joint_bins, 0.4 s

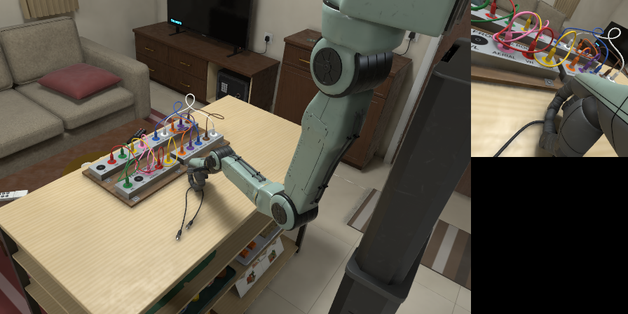R joints 21 1 85 -2 -46 15, 577 -165 2, 11 9 -99, 84 -53 4, 0, tips 23 45 129, 27 61 131, 8 54 77, -13 51 68. Torso joints 774. Base. Camera -118 680 931, 43 -69 -58, -81 -58 9

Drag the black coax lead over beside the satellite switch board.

147 139 115 193 120 27 0 128 128 128 128 128 128 128 128 128 128 129 127 128 128 128 128
